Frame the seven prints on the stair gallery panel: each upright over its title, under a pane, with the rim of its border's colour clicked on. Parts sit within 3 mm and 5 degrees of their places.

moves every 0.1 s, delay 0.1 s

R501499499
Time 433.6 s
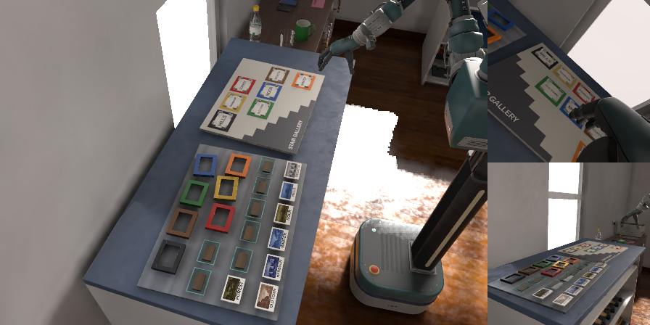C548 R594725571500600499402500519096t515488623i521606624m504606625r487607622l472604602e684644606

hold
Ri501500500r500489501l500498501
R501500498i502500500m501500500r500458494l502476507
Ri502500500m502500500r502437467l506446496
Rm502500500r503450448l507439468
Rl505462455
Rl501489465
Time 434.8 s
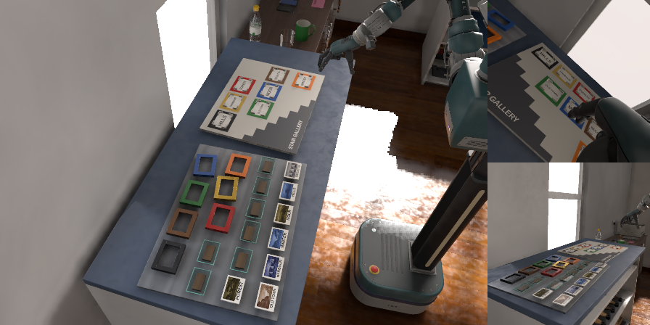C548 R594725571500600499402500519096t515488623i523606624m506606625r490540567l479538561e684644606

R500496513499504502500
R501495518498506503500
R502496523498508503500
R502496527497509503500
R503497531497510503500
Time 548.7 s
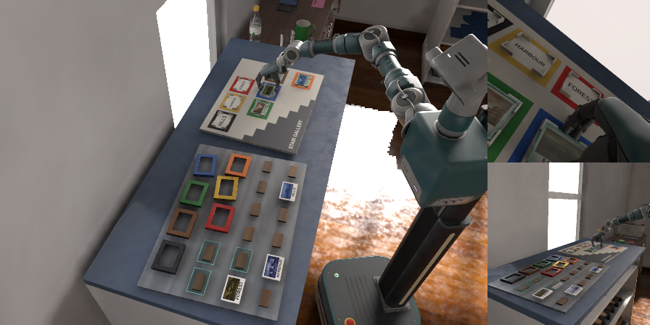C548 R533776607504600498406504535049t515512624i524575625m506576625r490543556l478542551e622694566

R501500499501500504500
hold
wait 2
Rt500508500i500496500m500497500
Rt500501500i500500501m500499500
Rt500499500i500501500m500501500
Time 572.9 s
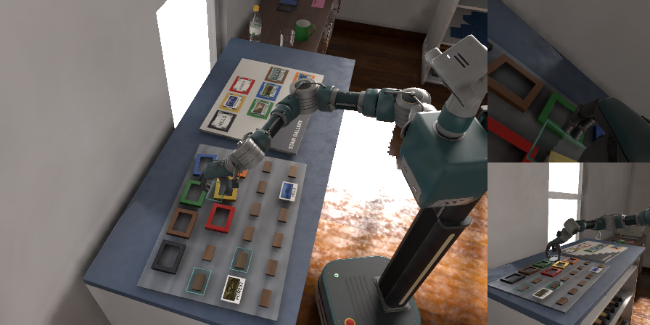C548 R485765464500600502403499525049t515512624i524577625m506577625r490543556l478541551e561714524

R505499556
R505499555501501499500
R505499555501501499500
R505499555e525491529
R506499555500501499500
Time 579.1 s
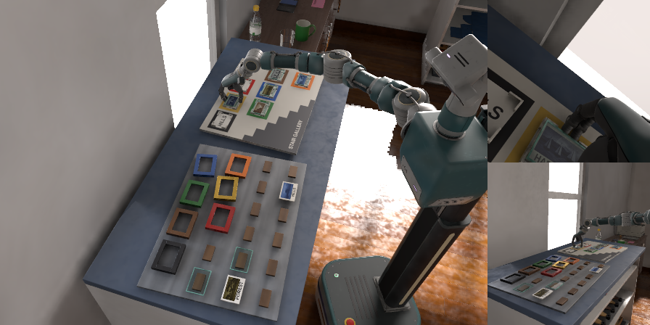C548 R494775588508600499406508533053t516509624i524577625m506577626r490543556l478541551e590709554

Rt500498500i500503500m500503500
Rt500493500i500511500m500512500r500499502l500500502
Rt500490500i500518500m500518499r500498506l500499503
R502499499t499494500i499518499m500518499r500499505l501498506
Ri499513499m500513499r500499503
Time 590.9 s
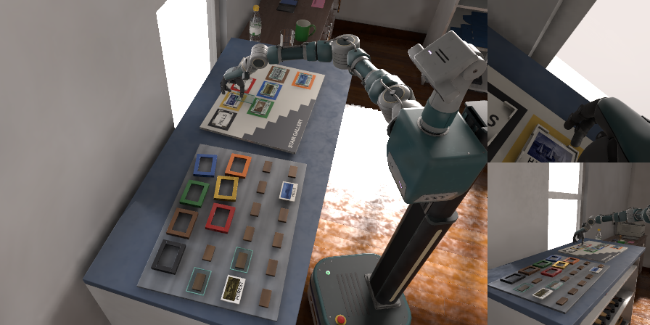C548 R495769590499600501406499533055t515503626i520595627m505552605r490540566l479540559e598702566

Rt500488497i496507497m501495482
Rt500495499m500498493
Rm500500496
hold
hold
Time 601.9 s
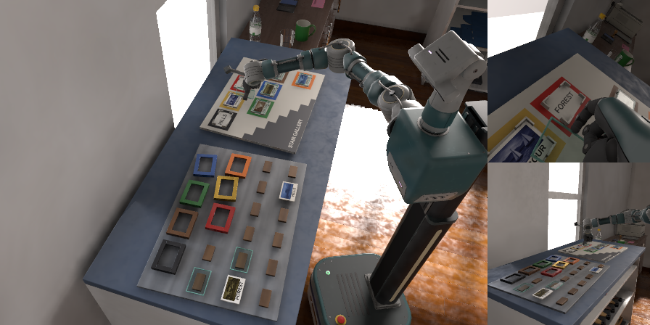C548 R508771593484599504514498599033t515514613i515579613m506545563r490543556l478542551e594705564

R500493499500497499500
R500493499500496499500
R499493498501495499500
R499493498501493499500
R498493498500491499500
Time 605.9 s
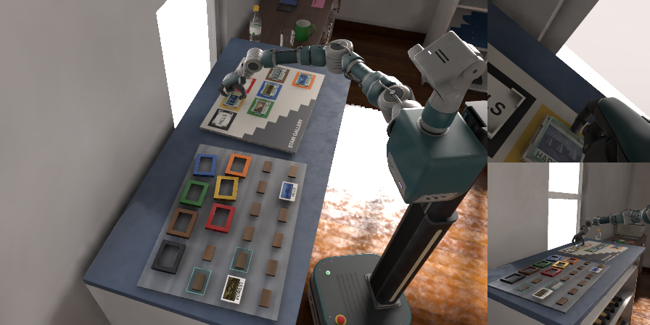C548 R495776590509600501406509533033t515514613i515579613m506545563r490543556l478542551e593705564

hold
R502502500
R503505500
R502505499
R501502498
R501500497
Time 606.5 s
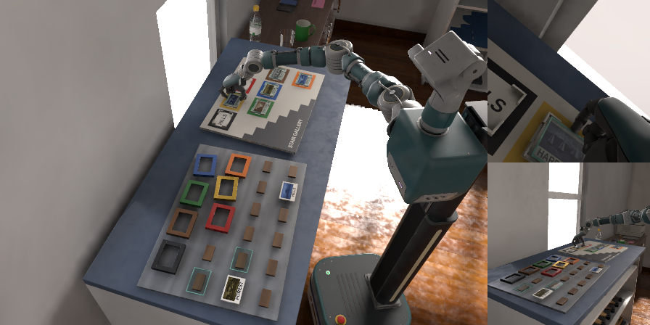C548 R496778590509600501406508533033t515514613i515579613m506545563r490543556l478542551e592706563

R501500496
R501500497498500500500
R500500499497500501500
R499500500497501502500
R499500500499501502500
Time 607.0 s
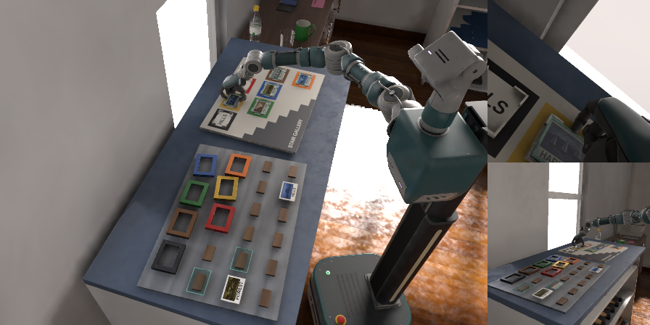C548 R495779590508600497406509533032t515514613i516578613m506545563r490543556l478542551e592707563

R501501500501500505500
R502502500502500507500i500498499
R503503499502500505500
Rt500505499i500497498
hold
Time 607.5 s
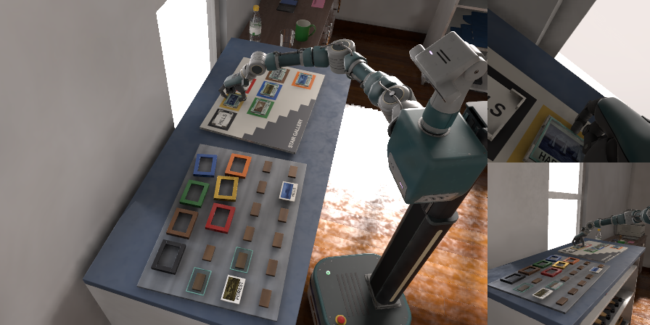C548 R495778590501600499406501533031t515515611i515577612m506545563r490543556l478542551e595706564

hold
R502502499
R503501499t500503500i500499499m500500501
Rm500500502r500499502l501499501
Rl501499502
Rm500499502r500499502
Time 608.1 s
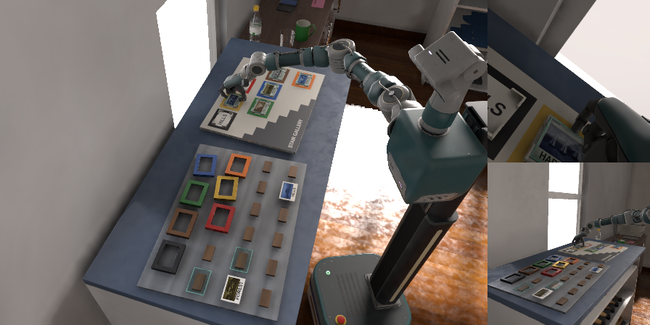C548 R495778590501600499406501533031t515515611i515578611m506545564r490542557l478541552e595706564

hold
R502500499t500502500m500500501
R502499499t500501500i500499500m500501500
R502498499t500499501i500500501m500501499r500500499
R502497499t500498503i500501503
Ri500502504
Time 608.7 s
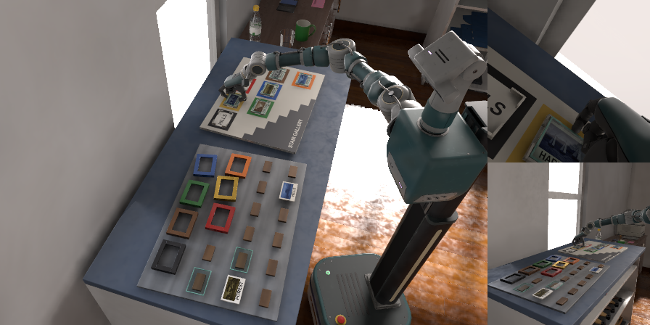C548 R495778590501600499406501533033t515514612i515579612m506545565r490542558l479541553e596705565

R502496498t500498503
R501495498i500502502m500499501r500500501
R501493499t500498501i500502501m500499504r500500502l500499502
R501490499i500502501m500499507
R501487499t500498500i500502500r500497504
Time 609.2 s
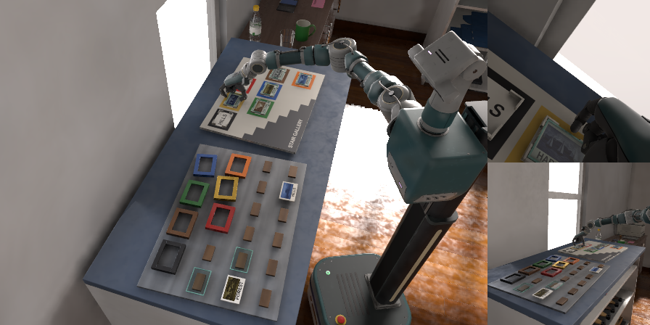C548 R495776590501600499406501533037t515511615i515582616m506544569r490542560l478540554e596704565

R502486499m500500505r500497504l500500502
R502487498i500501500
R501490498m500500502r500500502l500500502
hold
R501498499r500501501l500500502
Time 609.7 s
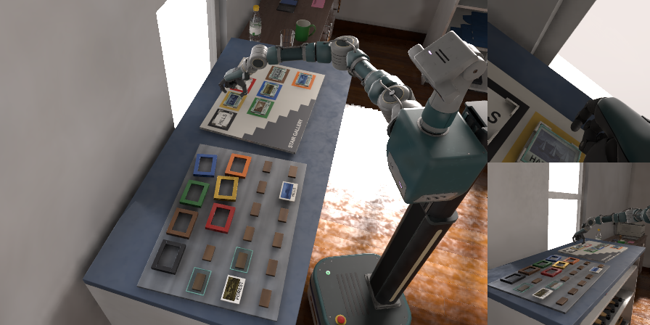C548 R495770590501600499406501533039t515510615i515583616m506544574r490539564l478540557e597703565

Rr500501501
Rr500501501
R503499500r500501502l501500501
R512501506500500499500r500500501
R521504513499500497500
R526506517499500497500l500499501
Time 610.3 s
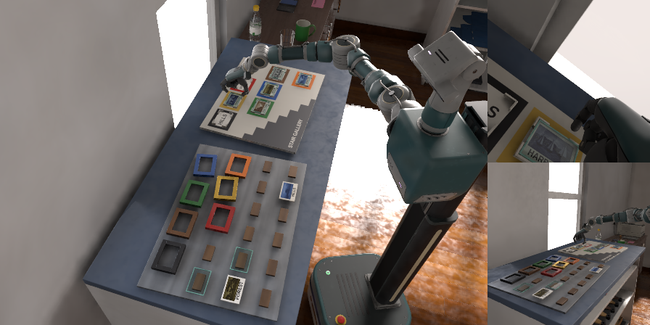C548 R500771593503600499406503533039t515510615i515583616m506544574r490540566l479540559e600702566

R525506516499500497500
R519507511
R512507506500500498500
R506506502
R502504500
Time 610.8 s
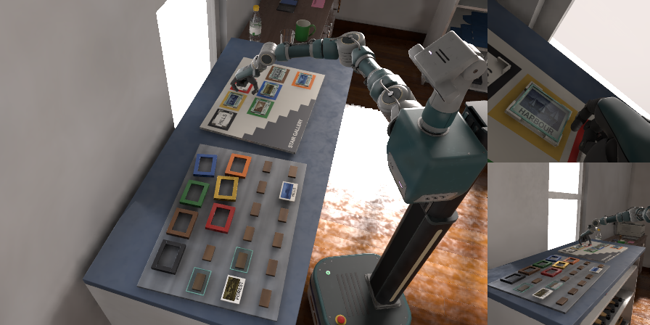C548 R508775599507600498406507533039t515510615i515583616m506544574r490540566l479539560e603700567

R501502499
hold
hold
R501499496
R500500495
R500500495
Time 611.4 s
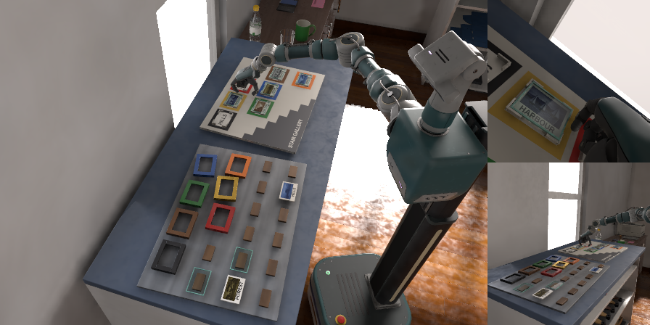C548 R508776598507600498406507533039t515510615i515583616m506544574r490540566l479539560e603701567

R500499495
hold
hold
hold
R502497500
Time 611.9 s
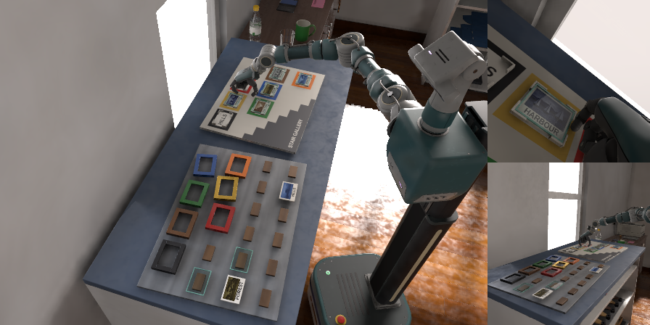C548 R508776597507600498406507533039t515510615i515583616m506544574r490540566l479539560e603701567

R502495501500500501500
R502490500501501504500
R503487499502501506500
R503486498502500505500
R502488499
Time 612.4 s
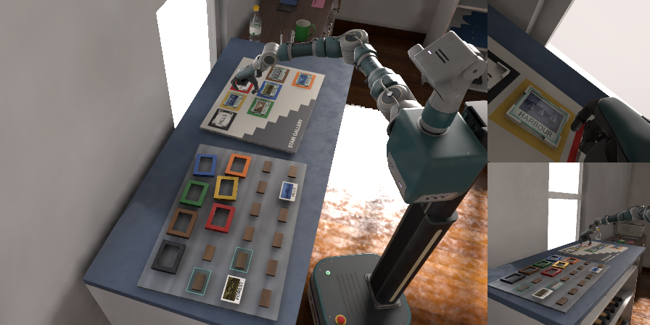C548 R508772598500600500406500534039t515510615i515583616m506544574r490540566l479539560e607697568

R500492499
hold
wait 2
Ri500501500
Rt500498502i500503503m500500504
Rt501492507i503511507m499504522
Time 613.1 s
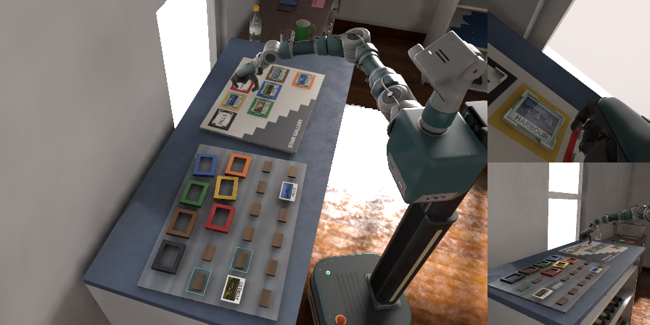C548 R508770598500600500406500533040t515509615i515585617m506543575r490540566l479539560e607697568

Rt501485508i504514508m498527543
Rt499482505i505517504m500552544
Rt501488502i506510501m501555526
Rt500493500i505505500m502537507
Rt499497500m501516500
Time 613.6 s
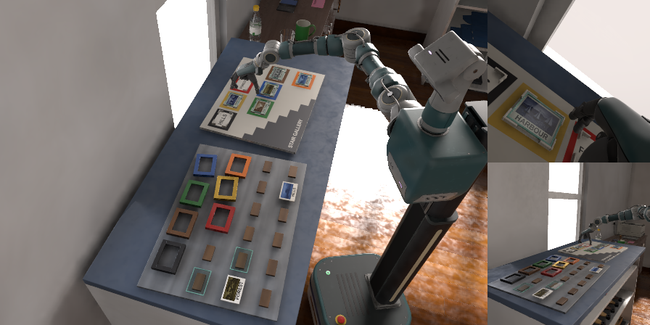C548 R508770598500600500406500533096t516489623i523606624m506601626r490540566l479539560e607697568

hold
Rm500502500
Rt500503501i500497501m500497500
R502494498i500499500m500499500
R501489496t500507502i500497501m500497500r500500498l500500498
R500487486t500503501i500497501m500497500r499500500l501500500
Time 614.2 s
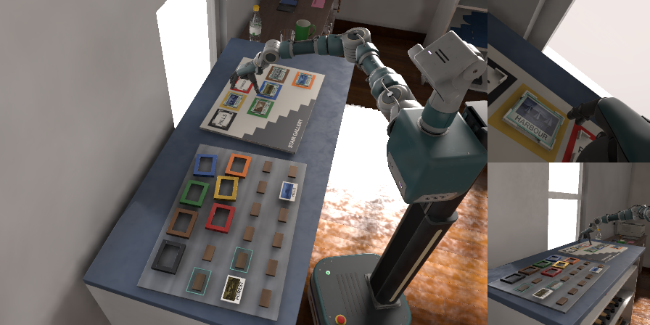C548 R508768598500600500406500534096t515491624i524604625m506604625r490540566l479539560e608696568

R498489472500499500500t500504501i500495501
R496492458500498500500t500499500i500498500r500500501l500500501
R495496449500497500500t500503501m500499500
R495499445500497500500t500499500
R494499445500497500500i500501500
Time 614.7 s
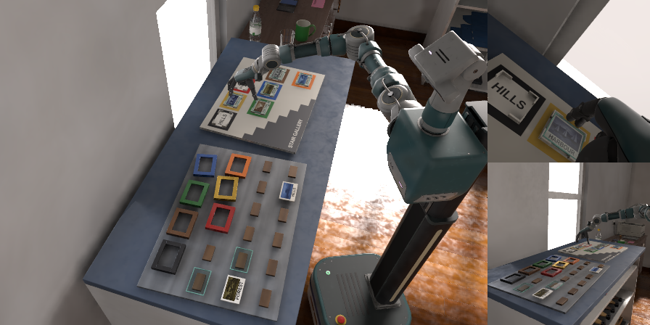C548 R505765576500600500405500530091t515494625i524600625m506601625r490540566l478539560e609695569

R494499444500497500500
R495499444500497500500
R495500444500497500500
R494499445500496500500
R494499444500496500500
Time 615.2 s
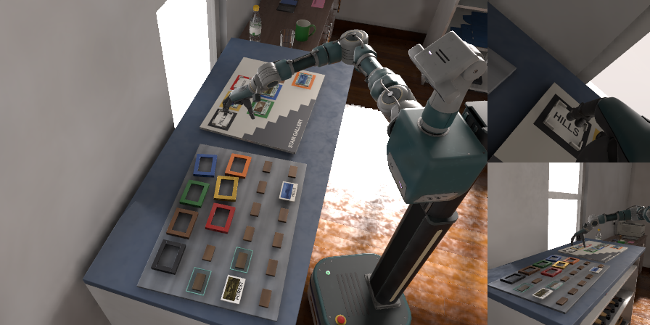C548 R501765546500600500403500524093t515493624i524601626m506601625r490540566l478539560e603700567

R495500444500497500500e478512493
R495500444500497500500
R494499445500497500500
R495500445500497500500
R495499445500497500500
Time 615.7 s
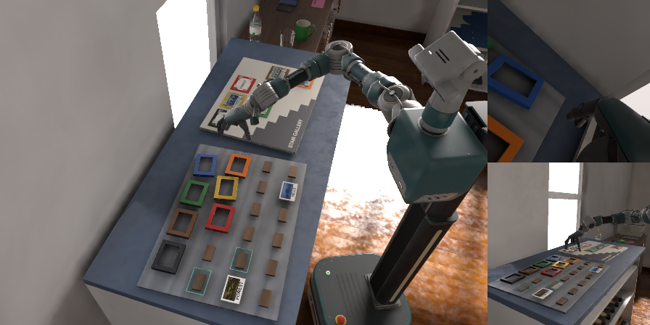C548 R498765516500600500402500519093t515493624i524601626m506601625r490540566l478539560e589708562

R495499444500497500500
R494499444500497500500
R494500444500497500500e467514475
R495500445500497500500
R495500445500497500500
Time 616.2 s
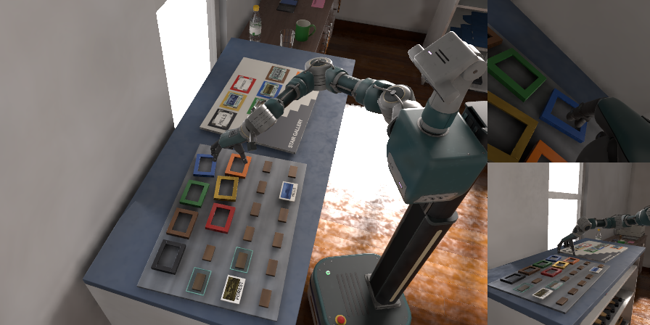C548 R494765486500600500401500513093t515493624i524601626m506601625r490540566l478539560e571717549

R495502447500497500500
R496507456500497500500
R498511467
R500513482500499500500
R501511494
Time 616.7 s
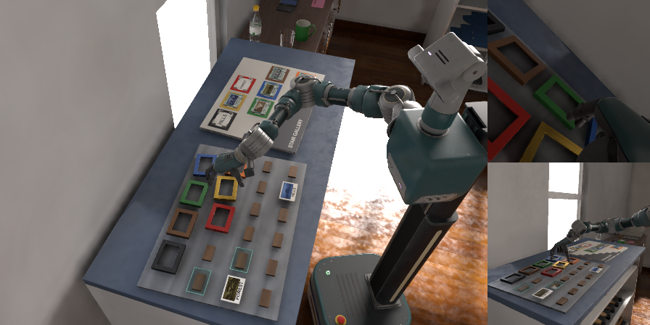C548 R492769466500600500400500509093t515493624i524601626m506601625r490540566l478539560e560724535

R501506500
hold
hold
hold
R500504499t500504500i500495500m500495500e500498501
R500509499
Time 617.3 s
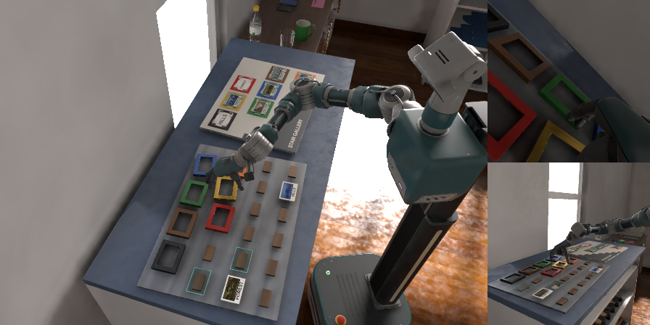C548 R492771466500600500400500509093t515493625i524601626m506601625r490540566l478539560e561724535

R500511499t500504500i500496500m500495500
R501511499t500503500i500496500m500495500
R501508499t500504500i500496500m500495500
R501506499i500496500m500495500
Rt500503500i500496500m500495500
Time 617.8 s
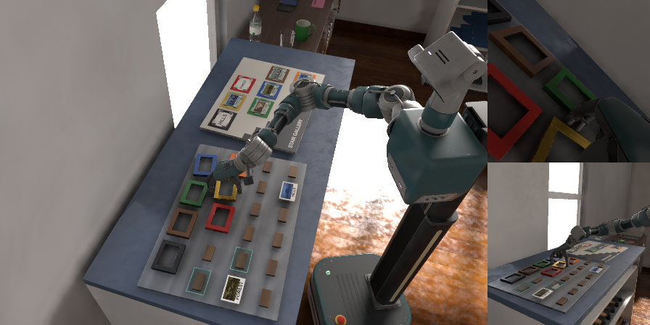C548 R491777466500600500400500509077t515500625i524593626m506592625r490540566l478539560e561726534

Rt500503500i500496500m500495500
Rt500499500i500496500m501500500
Ri500496500m500501500
Rt500508501i500498500m500496500r500500499l500500499
Rt500518500i499495500m500492499r500500497l501500497
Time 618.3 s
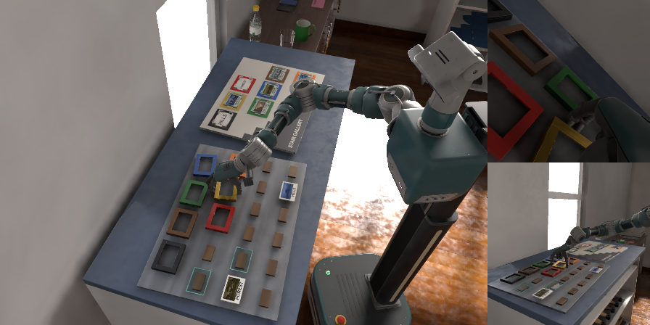C548 R491777466500600500400500509075t515499625i524588626m506590625r490540566l478539560e561726534

Rt501525499i499492500m500489498
Ri499490500r500500497l501501497
Ri499489500m500487498r500500497l501501497
Rr500500497
R501498499r500500497l500500498
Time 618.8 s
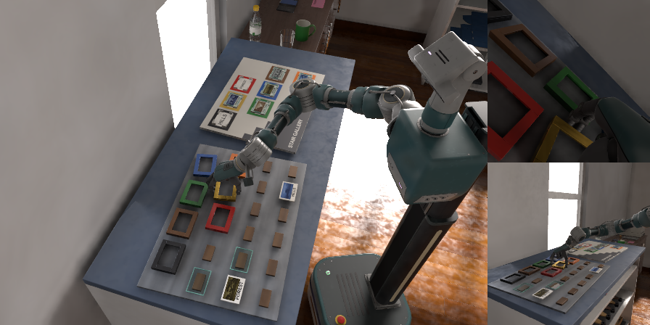C548 R491777466500600500400500509071t515503625i523589625m506589625r490540561l479540555e561726534

R501494499
R502489500r500501497l500500498
R502481507
R501475516500501500500
R501477532500502499500i500489500r499501499l500501499
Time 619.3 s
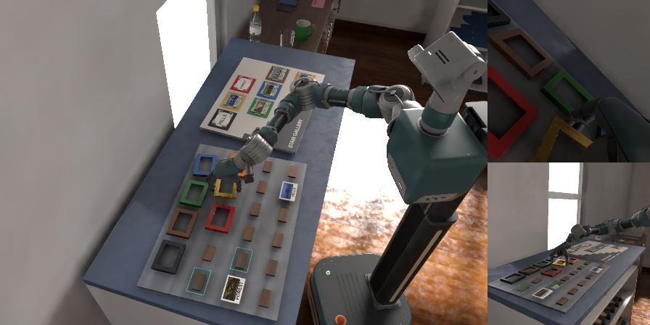C548 R491771468500600500400500509071t515503625i523589625m506588625r490541558l479540553e562723537

R501483545500502499500
R501490554500503499500e524482530
R502495555500503498500m499488499r500501499l500501499
R502498555501503498500
R501499554501504499500
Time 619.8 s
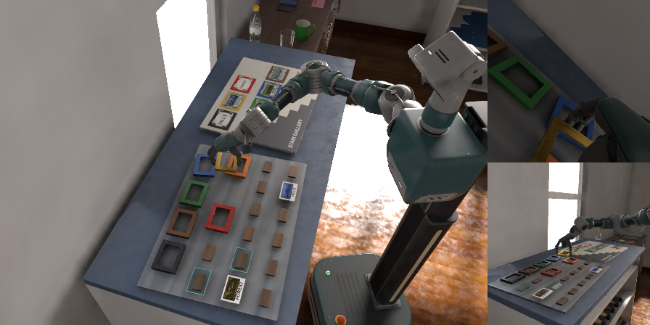C548 R492765494503600500401503514071t515503625i524588625m506588625r490542556l478541551e575715552

R501499555500504499500
R501499555500503498500
R501499555501503498500
R501499555501504499500
R502499555501504499500
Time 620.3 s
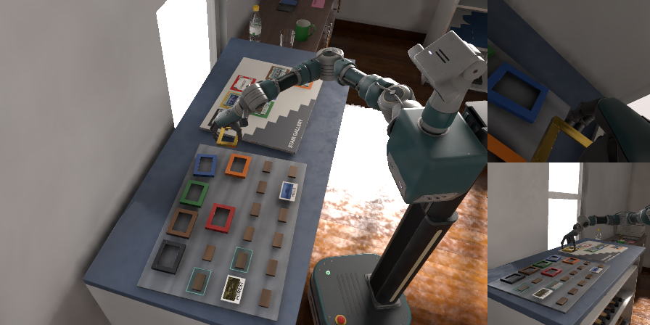C548 R492765525506600501402506520071t515503625i524589625m506588625r490542556l478542551e587709561

R502499555500503499500
R501499554500503499500
R501499555501504499500
R501499555501504499500
R501499554501503499500e501496501
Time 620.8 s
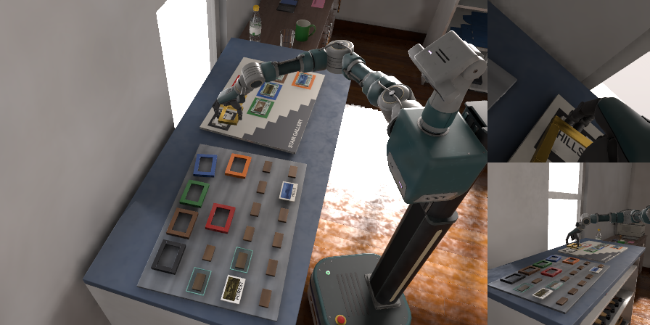C548 R492765556508600501404508527071t515503625i524589625m506588625r490542556l478542551e594705564

R501500554501503499500e499496500
R502502551500503499500
R502507543500503499500
R501512531
R501513516501501500500
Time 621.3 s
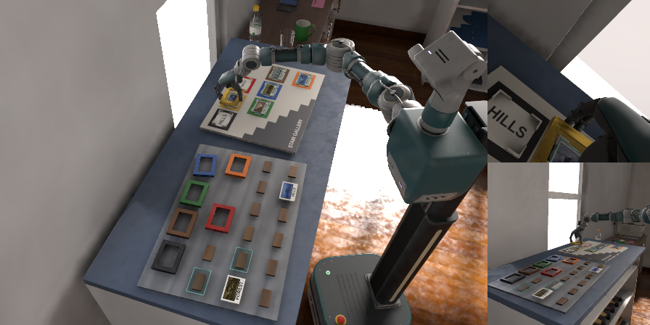C548 R493768583511599500406510532071t515503625i524589625m506588625r490542556l478542551e592705563

R501510504
R502505499
hold
hold
R501499499
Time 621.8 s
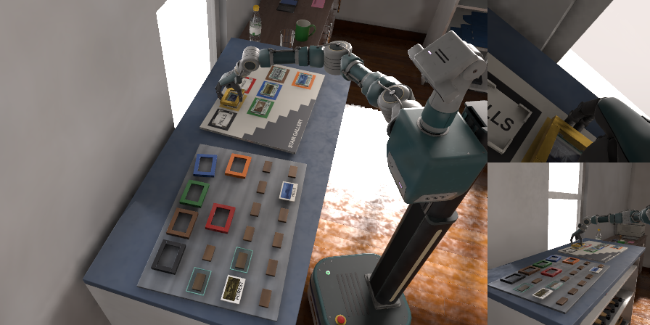C548 R493772585511599501406510533071t515503625i524589625m506588625r490542556l478542551e591706563

hold
R501502499
R501504499501501499500
R501504499
R501503499
R503502500
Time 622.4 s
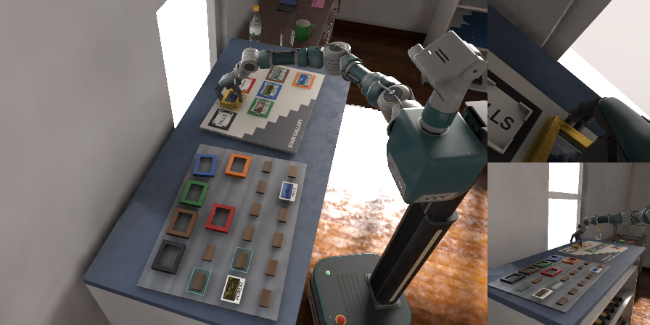C548 R493773585512599502406511534071t515503625i524589625m506588625r490542556l478542551e590707562

R503500500499500501500
R503499500498500501500
R504500499497500501500
R504500499498500503500
R503500499500500505500
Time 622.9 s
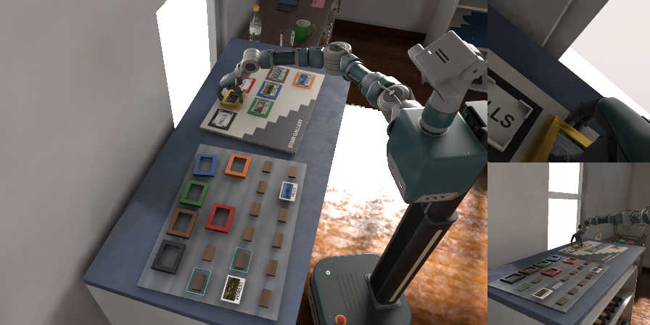C548 R493774586510599498406510533071t515503625i524589625m506589625r490542556l478542551e592707563

R503501499502500507500
R503503498503500507500
R502502498502500505500
hold
R501499499
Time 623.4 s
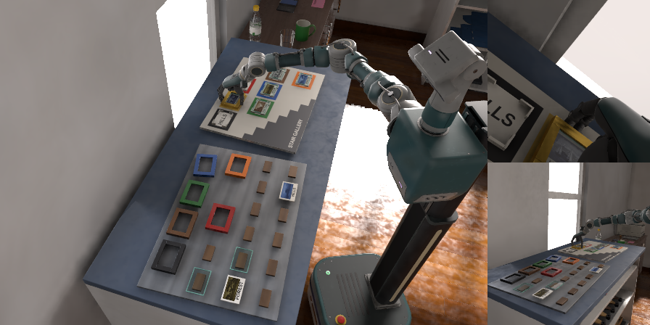C548 R494776586500600501406500533071t516503625i524589625m506588625r490542556l478542551e596706565

hold
Rt499517500i499492500m500491499r500501500
Rt500506500i500497500m500497500
R502500499t500499500i500501500m500501500r500499500
R502499499t500499500m500501500r500499500
Rt500499500i500502500m500502500
R501497499t500498500i500502500m500502500
R502495500i500502500m500502500
R504491507i500503500m500502500r500500501l500500501
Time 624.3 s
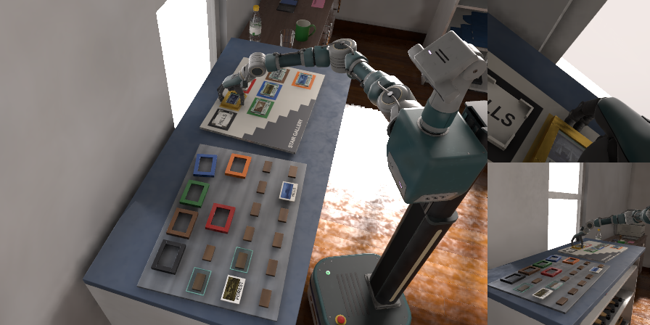C548 R494775586500600501406500533078t516499624i524592625m506592625r490542556l478542551e597705565

R506489512499500501500t500501500i500502500m500502500r500500503l500499504
R505492509m500502500r500499503l500499503
Rr500499506l501498505
R501499499r500499505l500500503
Rr500500504l500500503
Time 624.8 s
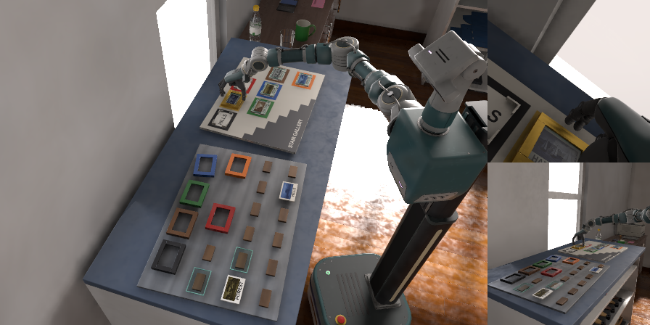C548 R495772590500600500406499533079t516500624i524594625m506594625r490540563l478540557e598704565

Rt499503500i500497500m500497500r500500504l501499503
Rt499509500i500492500m500492500
Rt500512500i500488500m500488500
Rt500503500i500499500m500499500
Rt500510500i499496500m500496499r500500498l500501499
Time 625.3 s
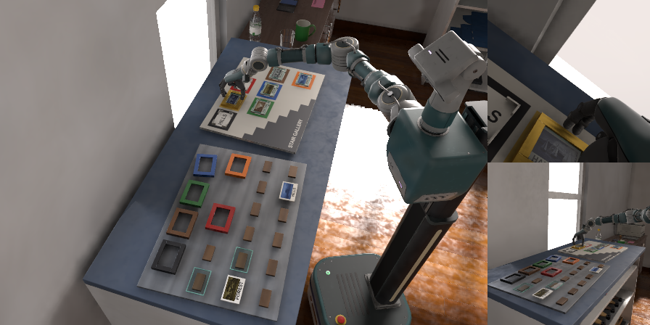C548 R495772590499600500406499533060t515509624i524584626m506585625r490540566l479539560e598704565

Rt500503500i500497500m500496500r499500500l500501500
Rt500504500i500497500m500496500r500500499
Rt501512498i500492499m500492499r500501498l500500498
Rt500502500i500499500m500499500r500500501l500499500
R501501499t500497500r500500501
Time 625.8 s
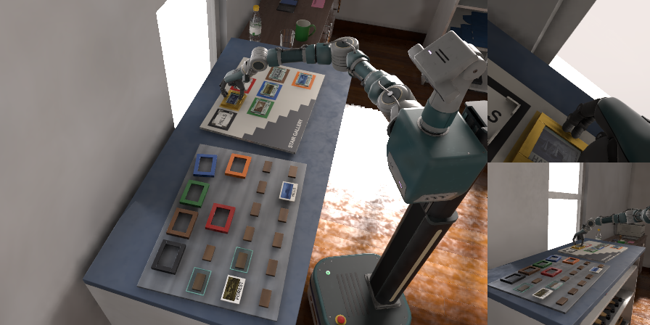C548 R495772590500600500406499533043t516520624i524578625m506578625r490541565l479539558e598704565

R501503499
R501504498
R502507498t500496500
R502510498
R502513498500500499500t500495501
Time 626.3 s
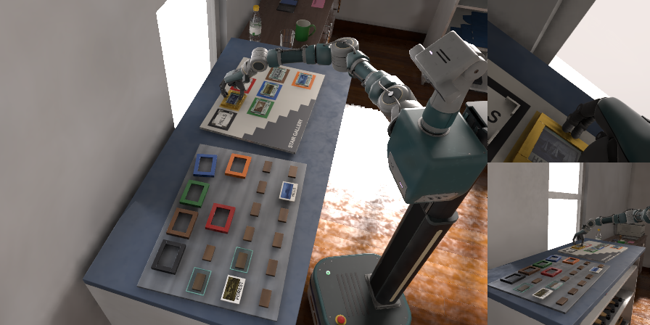C548 R495773590498600500406499533050t515515624i524580625m506580625r490540566l478539559e597705565

R502516498
R502517498t500495501i500502500m500502501
R502518498
Rt500494501
Rm501502501
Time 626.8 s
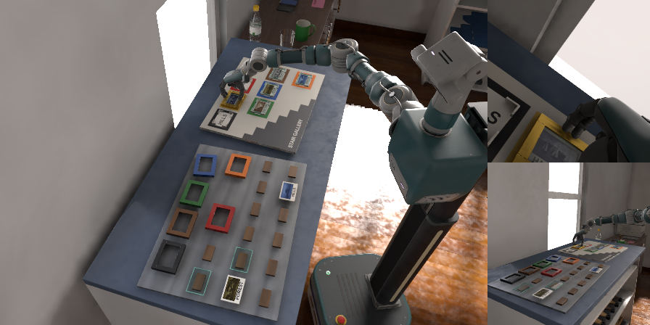C548 R495773590499600500406499534051t515515624i524581625m506580625r490540566l478539559e596706565

R503518498t500493501
R503516498t500491500i500502500m501506501
R503507498t500483500i500508500m500513501
R503497497t500475498i500513500m500521500
R502491497t500468496i500516500m500529499
R501486496t500485498
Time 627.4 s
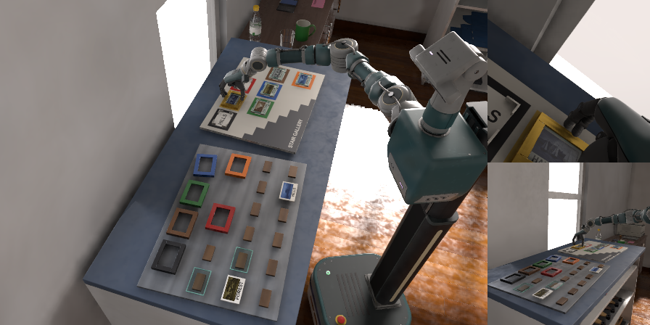C548 R495773590500600500406500534083t515496624i524592626m507595625r490540566l478539559e597705565

R499482486t500498500i500507500m500505500
R496481475t500506502i500504500m500496501
R491486462500501500500
R487493452500502500500
R485498446500502500500
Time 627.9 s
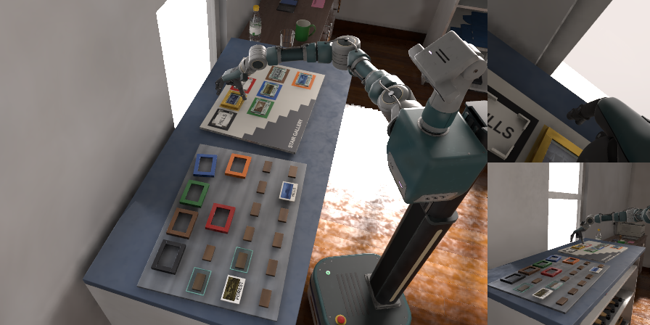C548 R492765578500600500406500534096t515490624i524602625m507604625r490540566l478539559e597704565

R486499445500502500500
R487499445500502500500e479508491
R486499445500502500500
R486499445
R486500445500502500500
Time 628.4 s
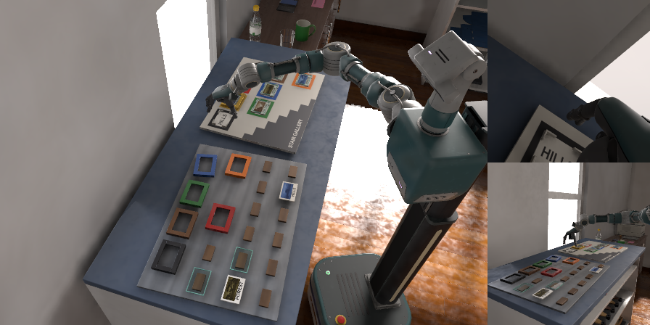C548 R483765548500600500407500538096t515490624i524602626m507604625r490540566l478539559e586709560

R486499445
R486500445500501500500
R486500445500502500500
R486499445e468509473
R486500446500501499500e469507471
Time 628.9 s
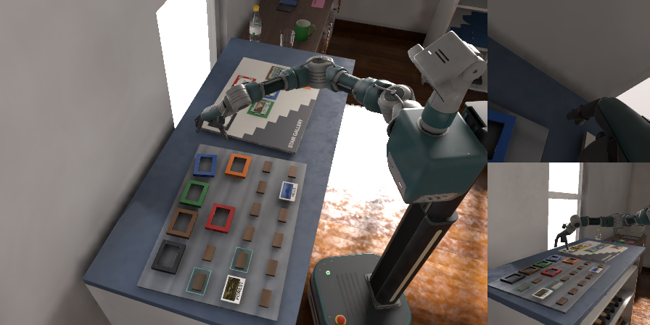C548 R475765519499600500409500541096t515490624i524602626m507604625r490540566l478539559e570716548

R487501449500502500500e471508469
R489504455e476508471
R492506464500501500500
R496507478
R498508489
